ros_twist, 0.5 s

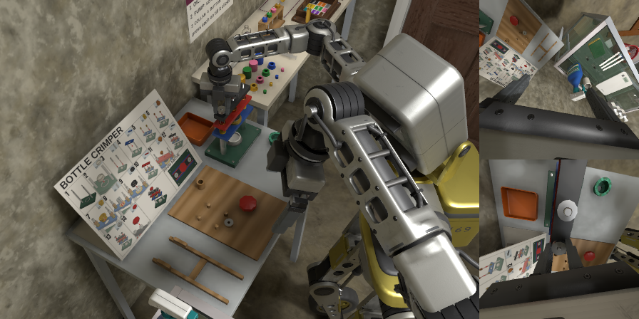R 418 -435 1004, 0 0 -100, -99 16 0, 25. L 316 119 1349, 29 0 -96, 0 100 -1, 110. Base. Camera 386 533 1953, -1 -63 -78, -100 3 0

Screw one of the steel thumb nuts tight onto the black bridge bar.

right_twist: {linear: {x: 0.000, y: 0.000, z: 0.000}, angular: {x: 0.00, y: 0.00, z: -1.75}}
right_gripper: {position: 0.012}
left_twist: {linear: {x: 0.000, y: 0.000, z: 0.000}, angular: {x: 0.00, y: 0.00, z: 0.00}}
left_gripper: {position: 0.110}
cmd_vel: {linear: {x: 0.000, y: 0.000}, angular: {z: 0.000}}
